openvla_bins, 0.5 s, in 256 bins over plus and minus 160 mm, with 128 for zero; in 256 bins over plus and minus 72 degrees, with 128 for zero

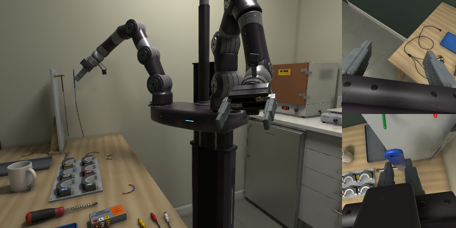R -546 -206 1237, -63 76 -14, -37 -14 92, 23. L 161 17 484, -45 63 -64, -81 2 58, 94. Base. Camera 423, -2 -98 -17

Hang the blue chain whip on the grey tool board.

85 137 167 128 128 127 3 127 127 129 128 128 128 255 128 128 128
